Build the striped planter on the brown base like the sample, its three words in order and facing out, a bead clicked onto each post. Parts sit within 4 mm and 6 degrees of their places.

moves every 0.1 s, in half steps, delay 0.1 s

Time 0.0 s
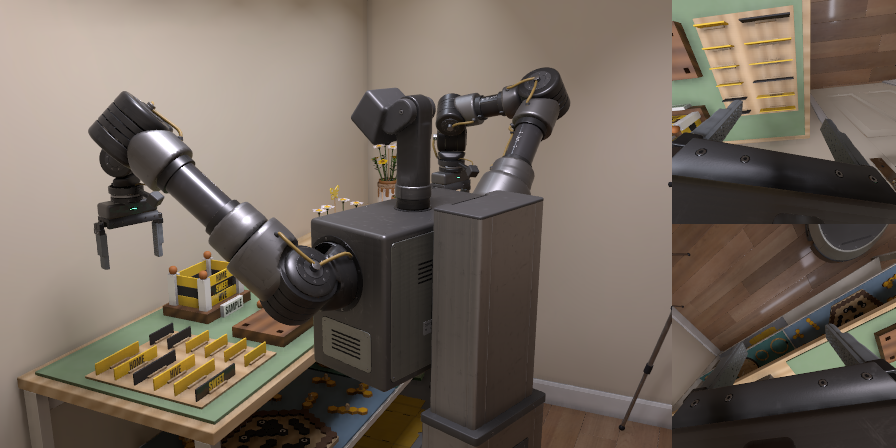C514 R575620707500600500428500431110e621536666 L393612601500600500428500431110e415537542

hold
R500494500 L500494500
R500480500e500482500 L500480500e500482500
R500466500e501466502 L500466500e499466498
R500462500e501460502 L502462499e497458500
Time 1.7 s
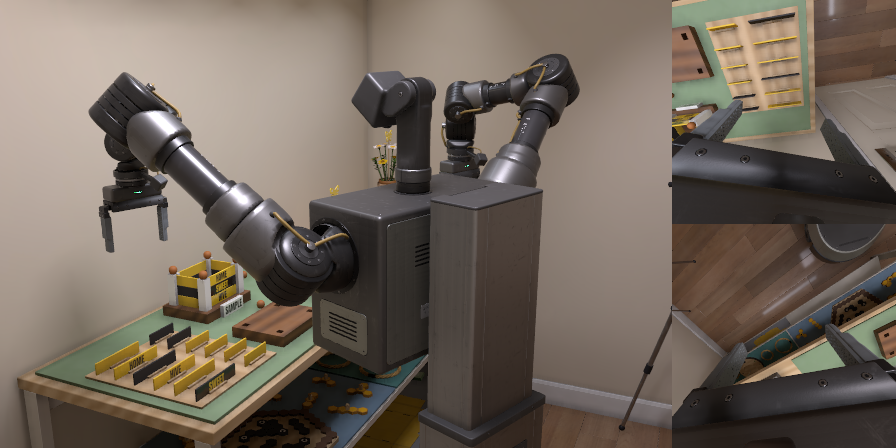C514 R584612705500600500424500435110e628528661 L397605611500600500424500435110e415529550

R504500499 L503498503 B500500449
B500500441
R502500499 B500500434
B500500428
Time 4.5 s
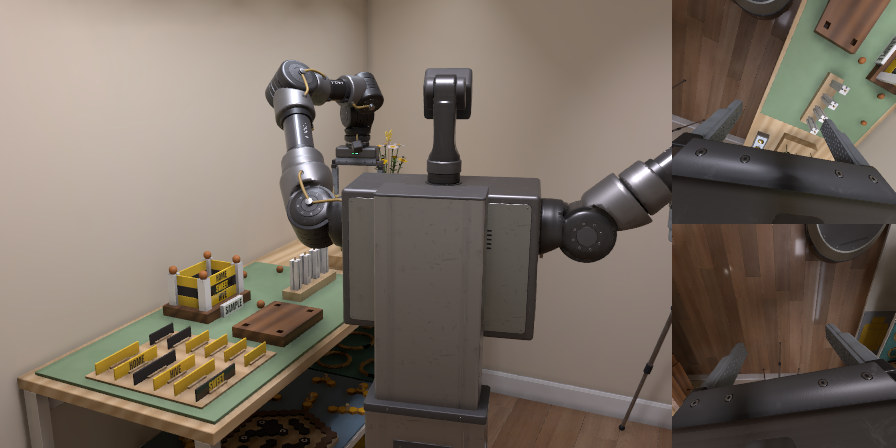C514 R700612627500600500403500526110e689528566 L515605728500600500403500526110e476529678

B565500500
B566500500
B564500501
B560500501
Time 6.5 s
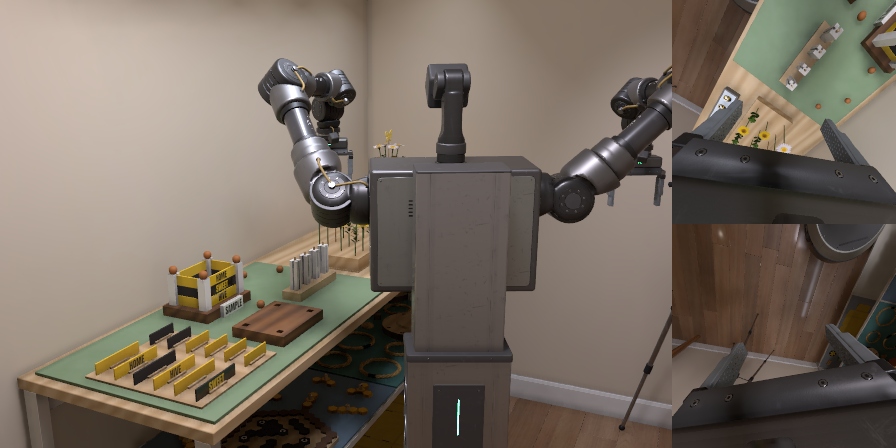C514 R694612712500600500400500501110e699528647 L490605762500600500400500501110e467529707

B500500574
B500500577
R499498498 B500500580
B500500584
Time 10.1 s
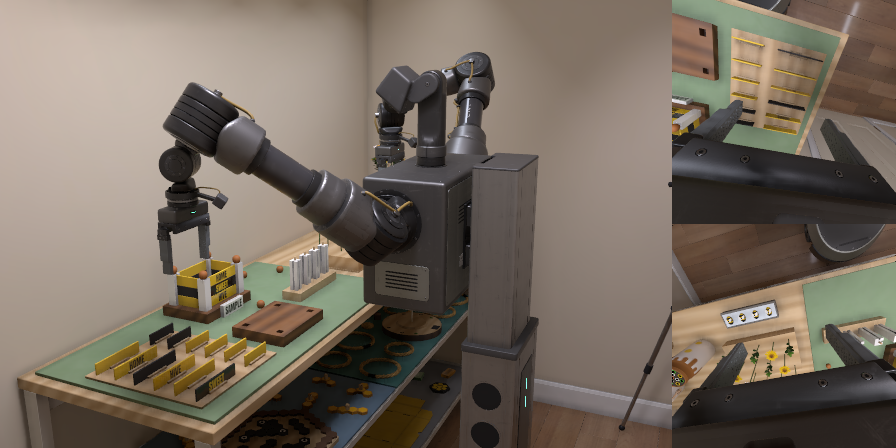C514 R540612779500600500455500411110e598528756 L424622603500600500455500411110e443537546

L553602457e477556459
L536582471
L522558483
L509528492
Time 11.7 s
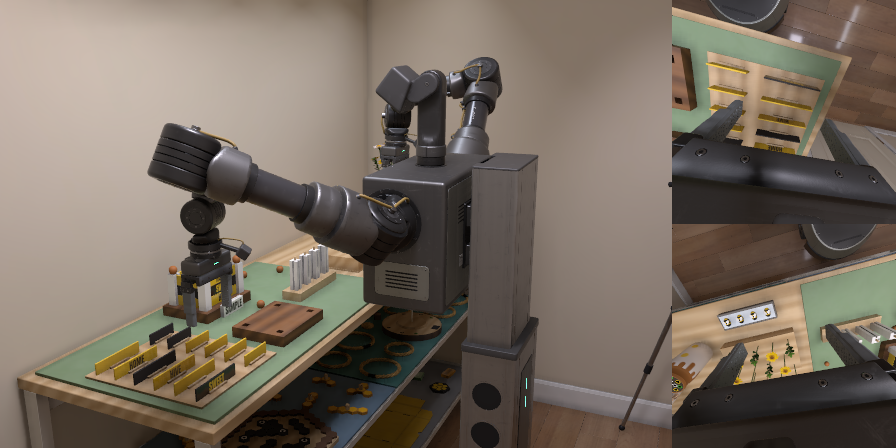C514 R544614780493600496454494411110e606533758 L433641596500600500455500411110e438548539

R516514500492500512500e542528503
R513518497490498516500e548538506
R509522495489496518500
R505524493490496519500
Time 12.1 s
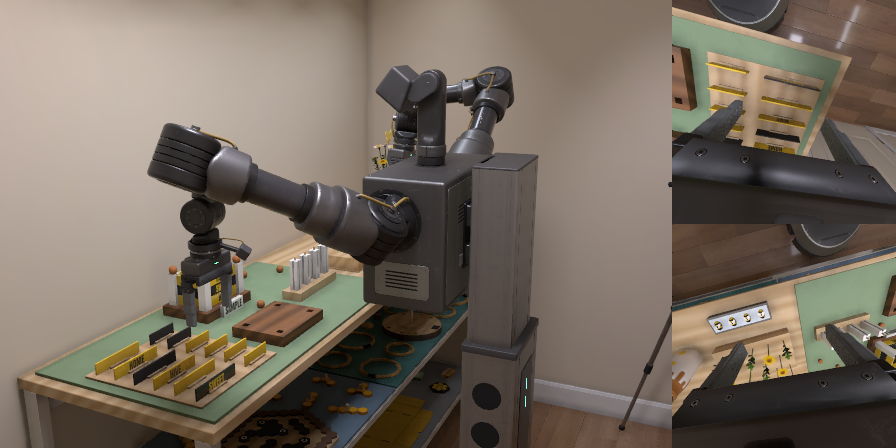C514 R546617779482598489457483412110e615541759 L433641596500600500455500411110e438548539

R499528490490494519500
R491530484489490520500e537566515
R485530479487488522500e533572517
R476530476488486523500e524578519
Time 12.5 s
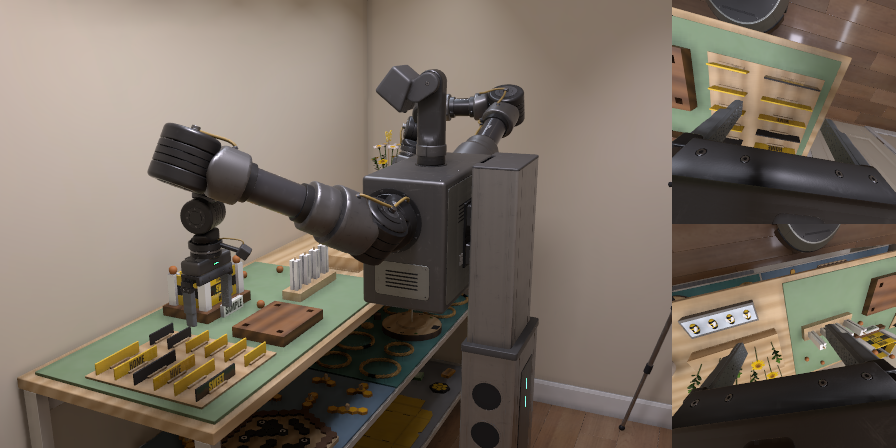C514 R545623776469593480466469411110e623555762 L433641596500600500455500411110e438548539

R465530472488484523500e515578521
R454528465490480525500e505580524
R446524462490478525500e494578526
R438518456491474526500e482578528
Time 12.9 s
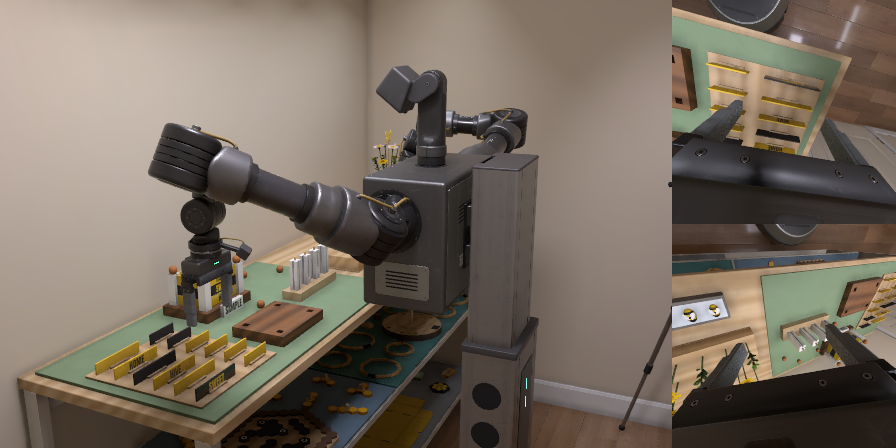C514 R538628771458585470482459410110e625567765 L433641596500600500455500411110e438549539

R428512451492470528500e468574530
R420506447495468528500e455570534
R408502442496462530500
R390494437498456534500e411564540
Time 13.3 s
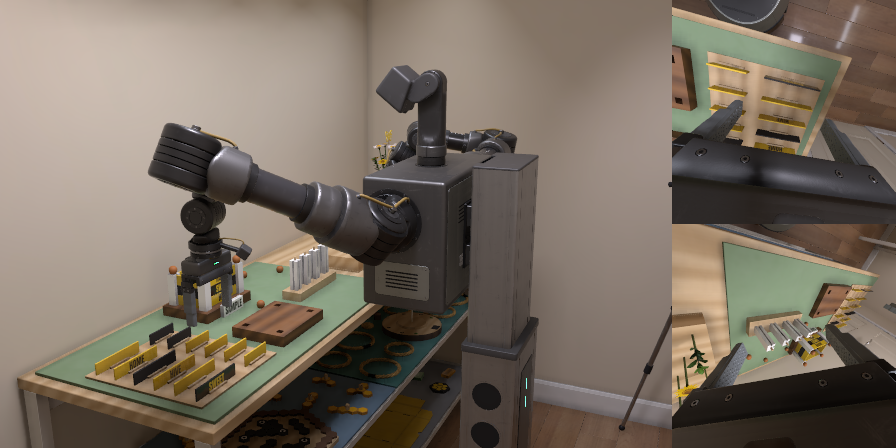C514 R519631759450573453516454412110e615586774 L433641596500600500455500411110e438548539

R374490434499454535500e388552541
R365486432503452537500e370536536
R362484429506452537500e359522527
R366482425509454535500e354510515
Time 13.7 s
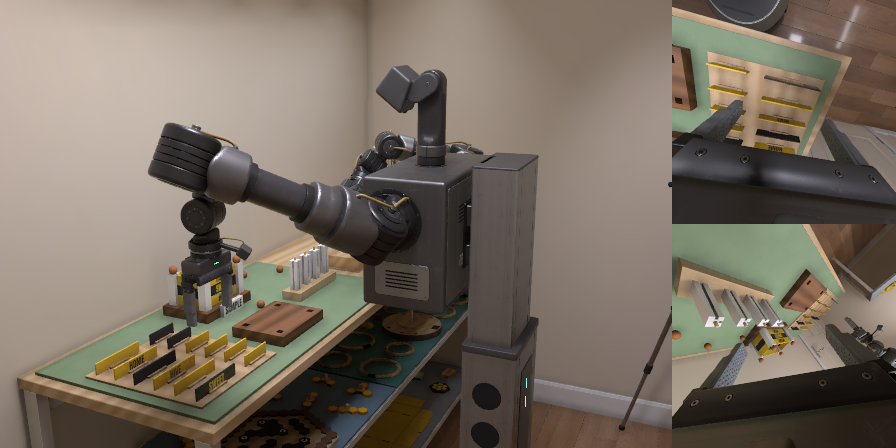C514 R492628745452561436556465425110e588595781 L433641596500600500455500411110e438548539

R371480421512456535500e354500505
R383482419515458532500e360486494
R394488417519458528500e365464482
R414494421528458520500e370440472
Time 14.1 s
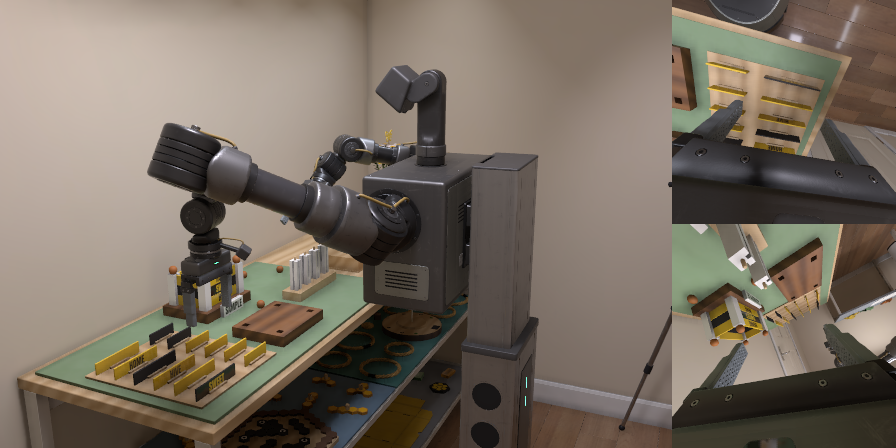C514 R469625730460557428580484442110e565594781 L433641596500600500455500411110e438548539

R446506444538464510500e396428471
R480514477541474499500e428418469
R508516509542484490500e459414474
R527516535541490486500e480414477
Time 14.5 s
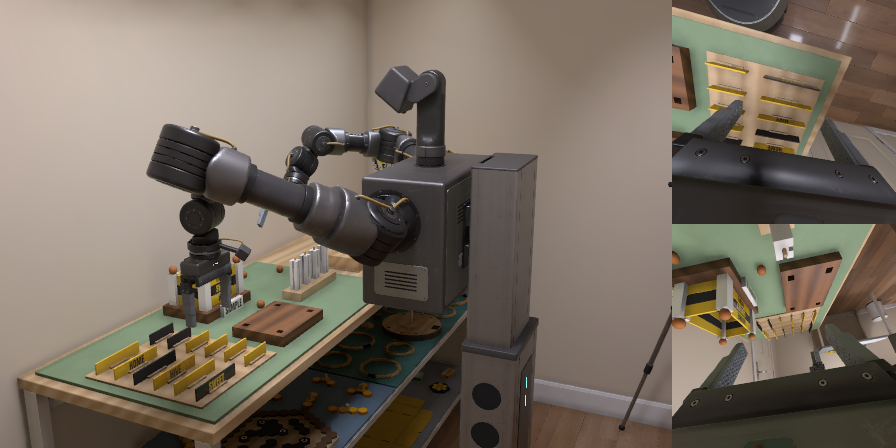C514 R460627721475576440593501463110e541575774 L433641596500600500455500411110e438549539

R537514552539496484500e492420478
R542508561538500483500e500422479
R542500564537502484500e504426478
R542492567535504486500e506432476
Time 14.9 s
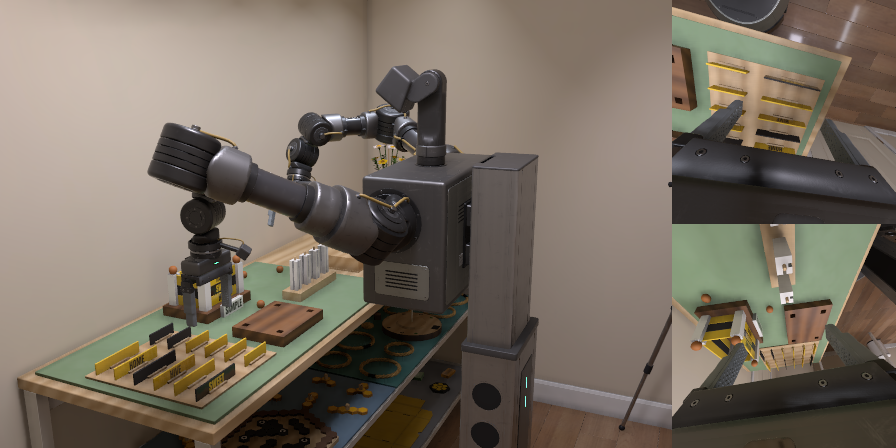C514 R467629731485590460593500464110e540563771 L433641596500600500455500411110e438548539

R543488568532506485500e509438477
R542484564529506485500e510444478
R542482561526506488500e513448478
R538480557523506490500e514454480
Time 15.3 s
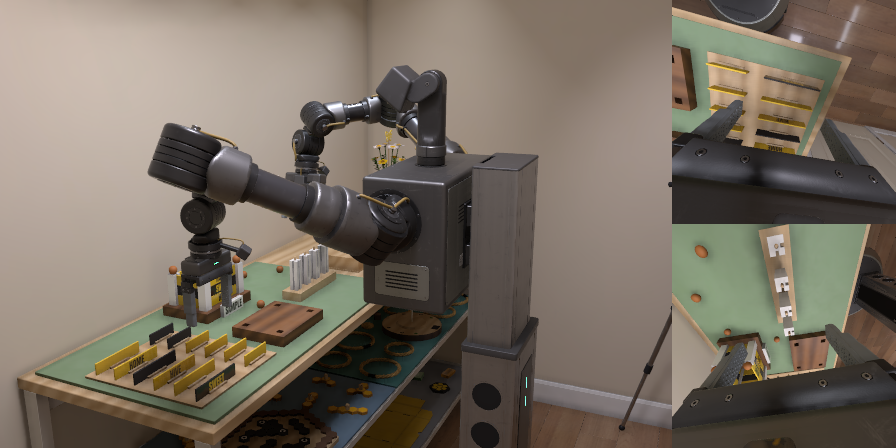C514 R477626747493598483592499460110e543547766 L433641596500600500455500411110e438548539

R535480549521506490500e513460481
R531480542518506493500e510466484
R526484533513506494500e511474488
R521488527512506495500e508480491
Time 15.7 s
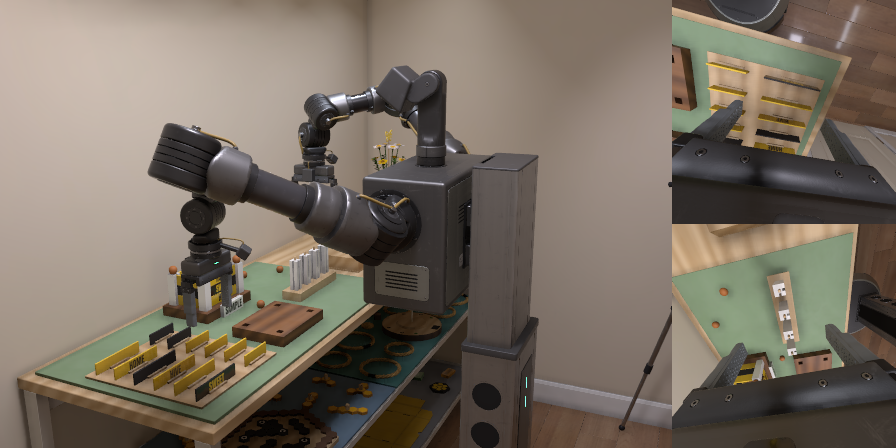C514 R484622756498600496590500456110e546540762 L433641596500600500455500411110e438548539

R514490519507504496500e503486492
R509494511506502498500
hold
hold
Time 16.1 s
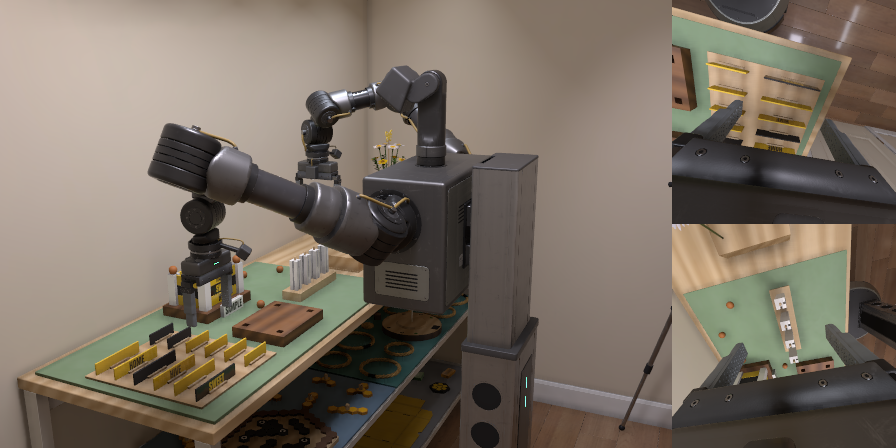C514 R486621759500600500589500454110e547538761 L433641596500600500455500411110e438549539

hold
R501526504500500500460
R503556513498500501460
R507590523497498500460
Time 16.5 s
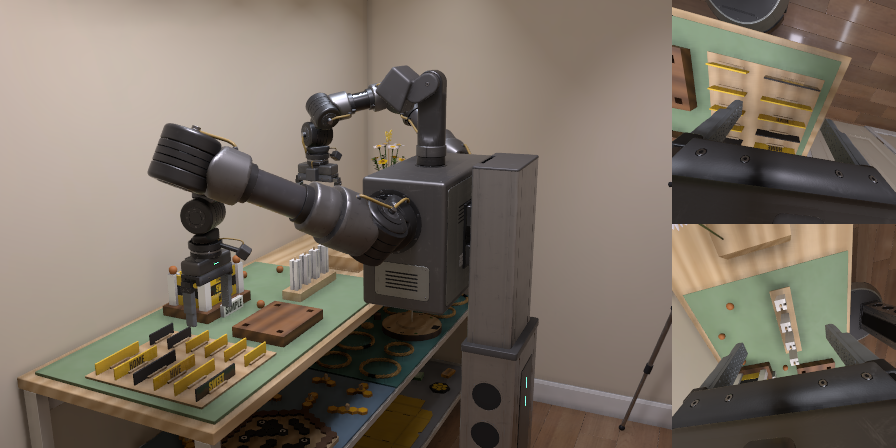C514 R486624759500600501589500454110e547539762 L433641596500600500455500411110e438548539

R508606530499498498460e491574539
R507598526500500500460
R506572516500500500462
R502538506
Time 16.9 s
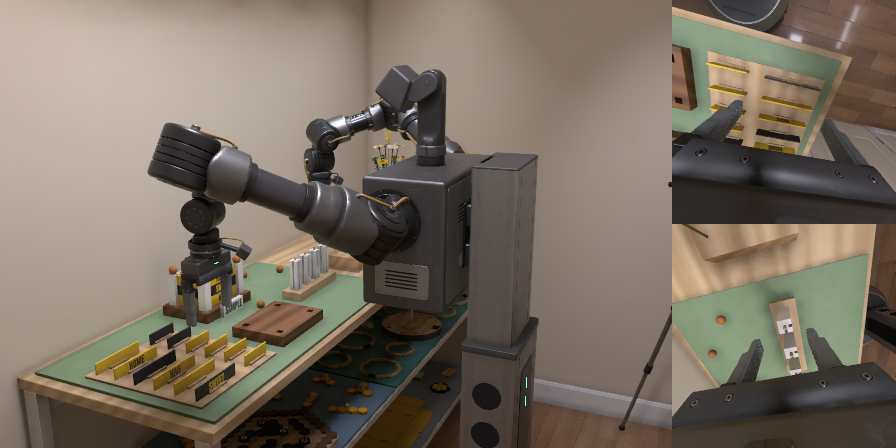C514 R488646765501600499589499455047e545554770 L433641596500600500455500411110e438548539

R501512502501500502500
hold
hold
hold
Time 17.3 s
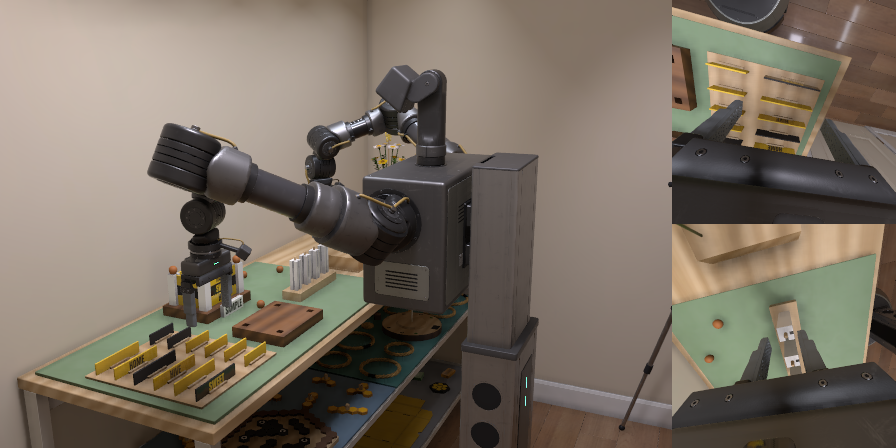C514 R488647765500600500589500455038e545555770 L433641596500600500455500411110e438548539

hold
hold
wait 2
R502520496
R503542495e496540514
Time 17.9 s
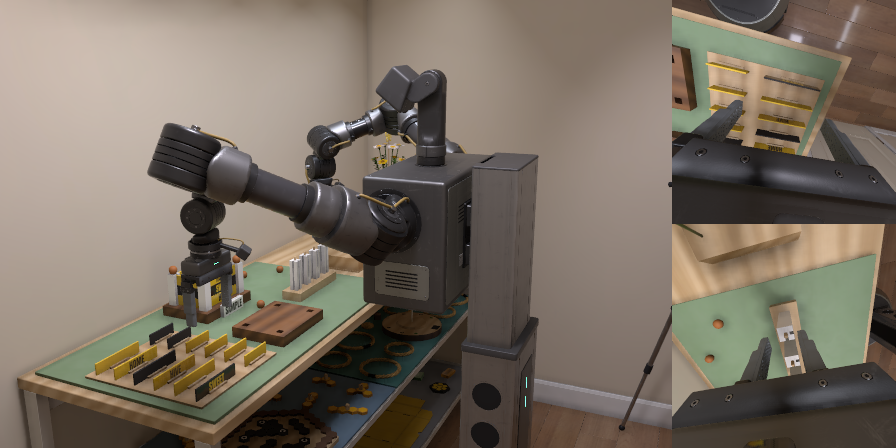C514 R488647765500600500589500455038e545556770 L433641596500600500455500411110e438548539

R502556496
R500556500
R500542500
R502526499
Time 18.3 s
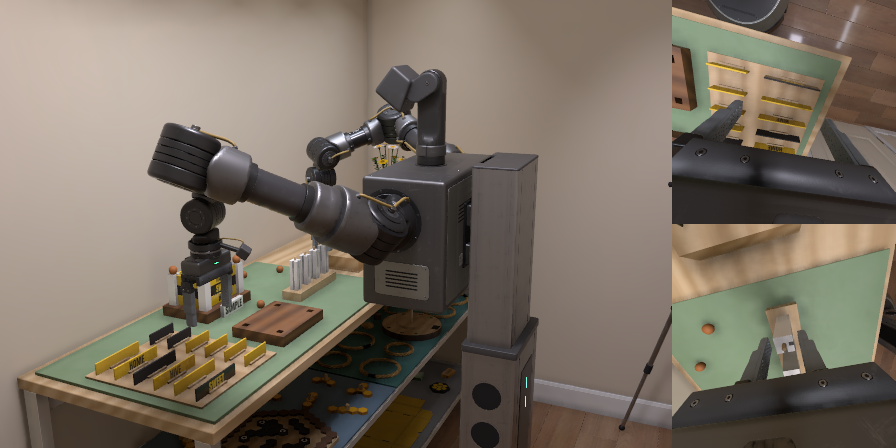C514 R488659764500600500589500455038e543564773 L433641596500600500455500411110e438548539

R500510500e501514504
hold
hold
R500498500500500500462
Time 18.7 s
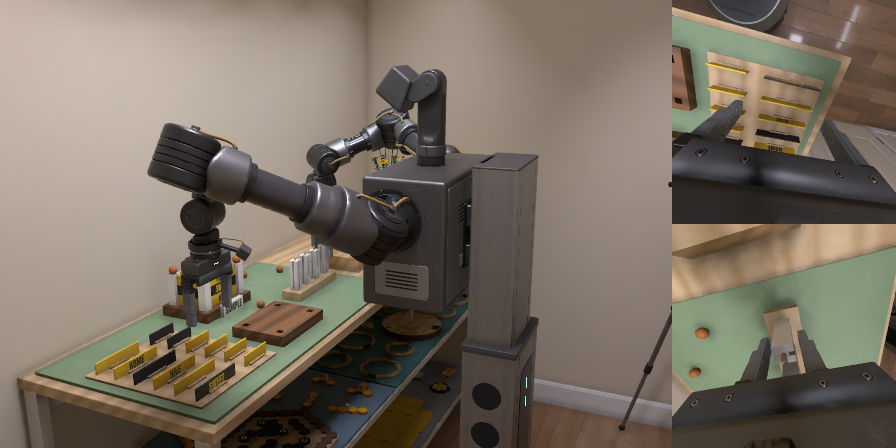C514 R488661764500600500589500455038e543566773 L433641596500600500455500411110e438548539

hold
hold
hold
hold
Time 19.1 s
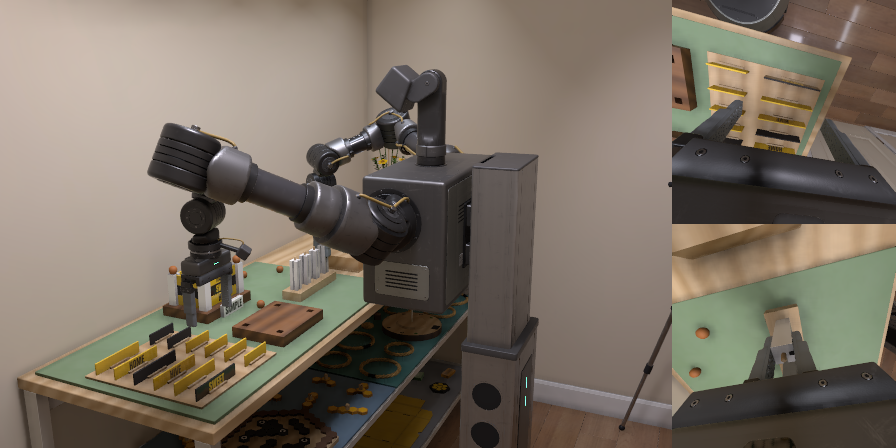C514 R488661764500600500589500455024e543566773 L433641596500600500455500411110e438548539

hold
R500500500
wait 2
R500478500
R500452500
R500420497500498500500
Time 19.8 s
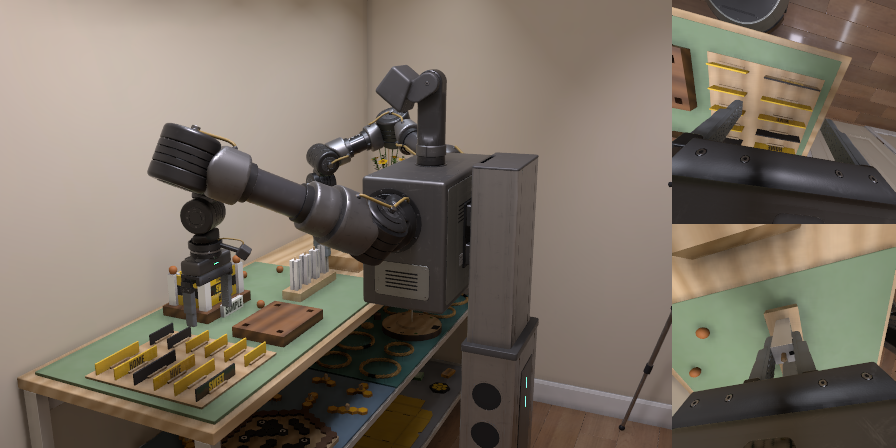C514 R488658764500600500589500455024e544564773 L433641596500600500455500411110e438548539

R499400493500494500500
R496390477500484500500
R493392461500470500500e500422466
R487410440500452500500e489416454
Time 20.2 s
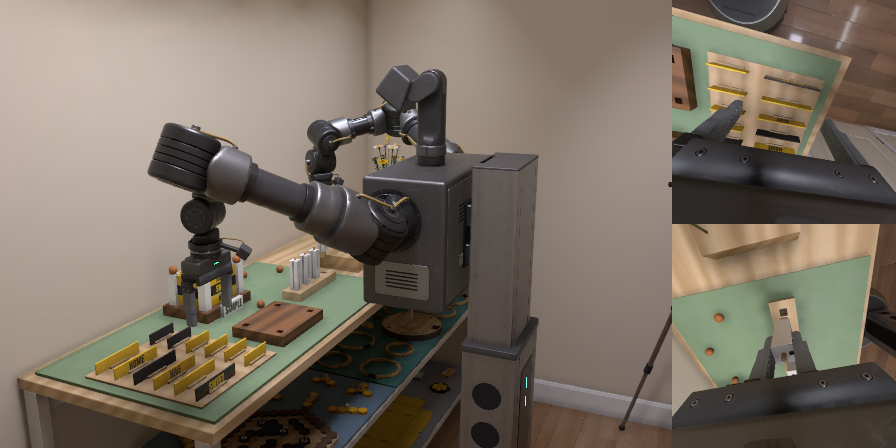C514 R488637761499600500593500463024e547551769 L433641596500600500455500411110e438548539

R482436421499436498500e476434454
R479468405499424498500e466458461
R478492398500420500500
R478506395500416500500
